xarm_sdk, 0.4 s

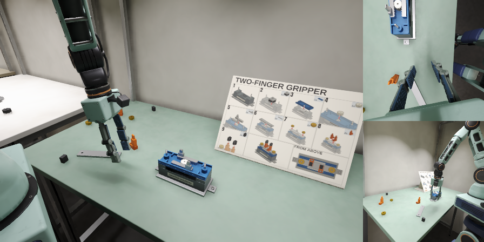R 313 138 97, 10 -15 -98, -82 -57 0, 52. Base. Camera 123 -346 460, 60 65 -47, 74 -67 1
arm.set_servo_cartesian([313.0, 137.6, 96.8, -179.9, -10.4, -55.5])
arm.set_gripper_position(319)
base.move(0.0, 0.0, 0.0)

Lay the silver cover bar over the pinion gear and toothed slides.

arm.set_servo_cartesian([295.5, 238.6, 76.1, -179.9, -3.4, -49.0])
